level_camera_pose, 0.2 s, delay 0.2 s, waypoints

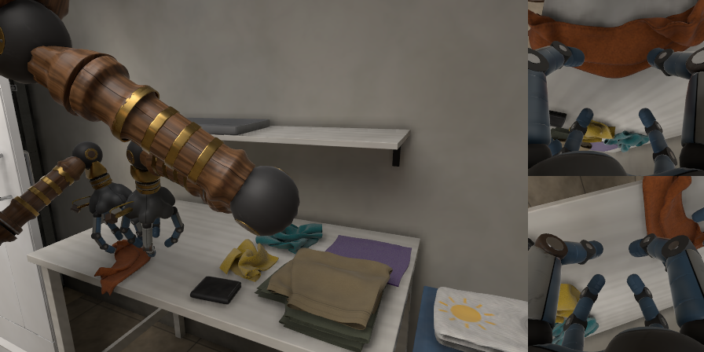R -322 416 912, -12 95 29, -10 -30 95, 56, tips 0 -38 179, 38 0 179, 0 38 179, -38 0 179. L -447 457 1049, 31 95 3, -76 22 61, 115, tips 0 67 179, 68 0 179, 0 -67 179, -68 0 179. Base. Camera 545, -1 25 97, 100 3 0
R420604478488595529490470595056t500500500i500500500m500500500r500500500 L388614512531595503424522561115t500500500i500500500m500500500r500500500 B500500500

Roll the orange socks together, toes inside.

R420604478488595529490469595055m499501499 L390617511531595504424523560116
